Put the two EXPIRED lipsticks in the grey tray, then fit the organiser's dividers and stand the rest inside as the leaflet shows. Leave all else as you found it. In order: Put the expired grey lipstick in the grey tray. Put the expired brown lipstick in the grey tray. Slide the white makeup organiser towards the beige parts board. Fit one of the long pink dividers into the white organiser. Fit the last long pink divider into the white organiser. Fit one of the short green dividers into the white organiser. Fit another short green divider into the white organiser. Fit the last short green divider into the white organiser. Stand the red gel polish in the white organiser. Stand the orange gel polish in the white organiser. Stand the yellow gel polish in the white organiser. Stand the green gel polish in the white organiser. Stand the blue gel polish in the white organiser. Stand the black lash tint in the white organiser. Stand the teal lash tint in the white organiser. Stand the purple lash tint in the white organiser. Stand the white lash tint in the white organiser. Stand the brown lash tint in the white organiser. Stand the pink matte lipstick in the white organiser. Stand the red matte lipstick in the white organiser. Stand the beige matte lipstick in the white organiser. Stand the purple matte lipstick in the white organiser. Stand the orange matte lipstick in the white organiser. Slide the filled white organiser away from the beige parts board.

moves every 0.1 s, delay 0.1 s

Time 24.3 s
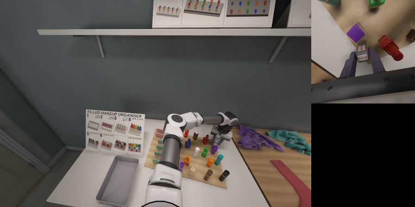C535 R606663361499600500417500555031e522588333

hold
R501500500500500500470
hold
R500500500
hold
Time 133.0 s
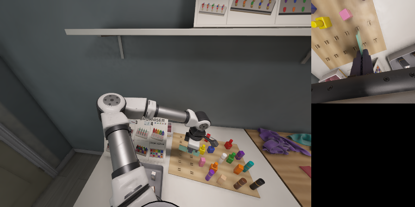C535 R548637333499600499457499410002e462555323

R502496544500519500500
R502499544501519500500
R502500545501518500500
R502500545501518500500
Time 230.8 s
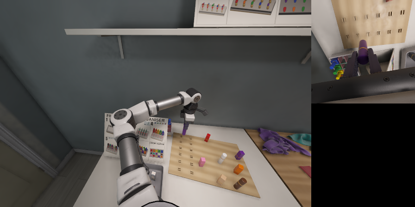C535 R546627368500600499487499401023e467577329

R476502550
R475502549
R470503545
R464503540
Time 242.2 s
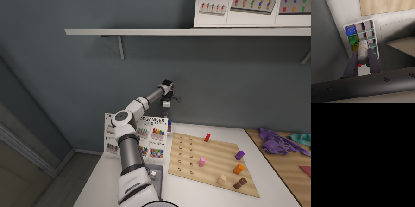C535 R519630401500600499486499401022e467580329

R502521499
R501531500
R501533500501500500500
R500529500
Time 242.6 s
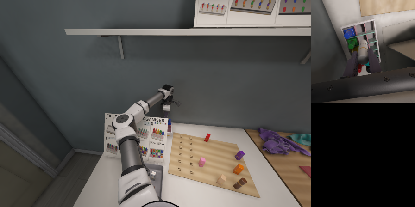C535 R520640401500600499486499401022e467584329

R500521500
R500519500
R500519500e501514499
R500520500
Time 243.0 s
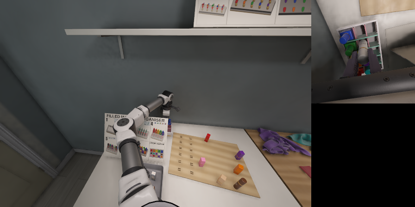C535 R520650401499600500486500401022e467589329

R501520500
R500515500
R500510500
hold
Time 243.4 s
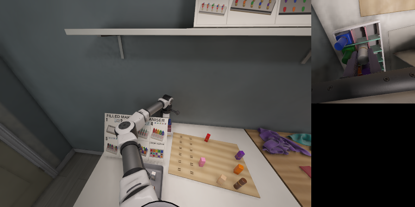C535 R520657401499600500486500401022e467594328

R500502500
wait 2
R500502500500499500515
R500502500500499500508
hold
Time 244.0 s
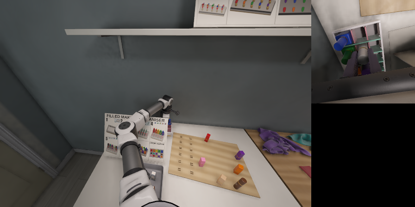C535 R520657401499600500487500401022e467594328

hold
hold
hold
R500495500
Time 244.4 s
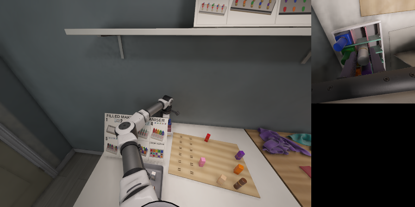C535 R520658401499600500487500401030e467594328

R500488500
R501480500
R503473499
R513472496
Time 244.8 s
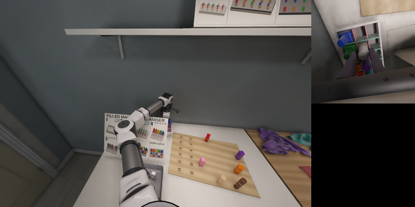C535 R520651401500600500487500401030e467592328

R529475493
R539483484
R541493472
R538500463
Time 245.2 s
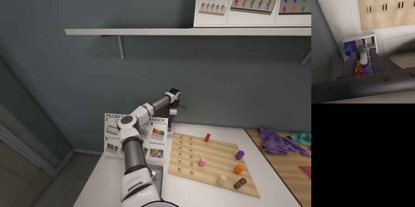C535 R533642396499600501487500401030e471587330

R536502458
R535502457
R534502457
R534502457e510506503
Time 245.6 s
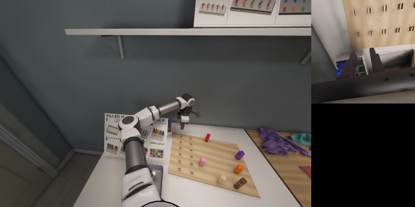C535 R549643378499600501487501401030e472588331

R534502457e512509503
R535502457
R535502457
R534502457
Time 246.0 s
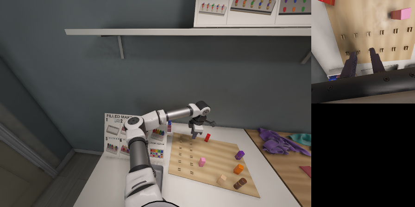C535 R564644359500600501487501401030e477590332

R534502457
R535501457
R535501457
R534502457
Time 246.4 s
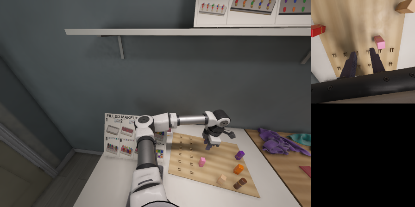C535 R579644340500600501487501401030e488591334

R534502456
R534502456e539507500
R535502457e541507498
R534501458
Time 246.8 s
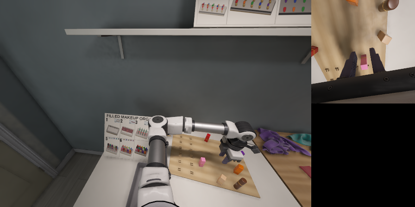C535 R594645321499600500487500401030e503592335

R533501459
R528501464
R521501474
R513501484
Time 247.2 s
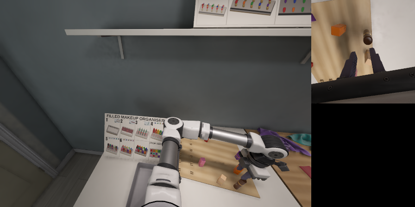C535 R607646304499600500487500401030e521593333

R506500492
R502500497
hold
R500500500500499500500
hold
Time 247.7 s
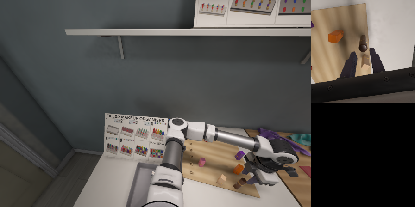C535 R609646301500600500487500401030e525593332

hold
R501507500
R501515499
R501520499
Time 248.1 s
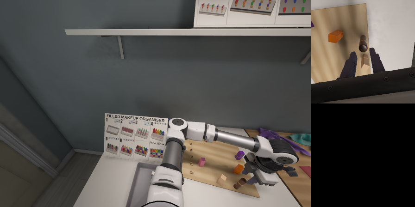C535 R609647301500600500488500401030e526594332

R501522500
R500520500
R500515500
R500510500
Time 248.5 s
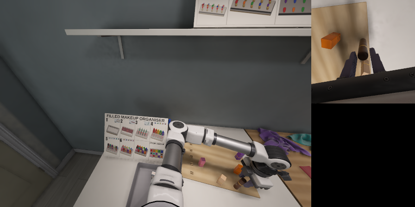C535 R610656301499600500488500401030e526597331

R500505501
R500502501
R500501500
hold
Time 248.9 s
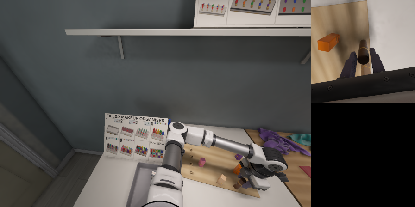C535 R610659301500600500488500401030e525599331

hold
R500500500499500500470
hold
hold
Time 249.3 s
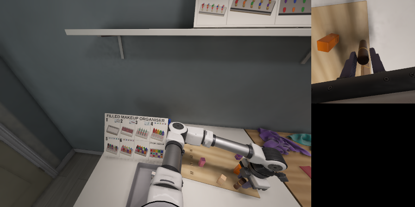C535 R610659301500600500488500401030e525599331

hold
hold
hold
R500498500
R500490500
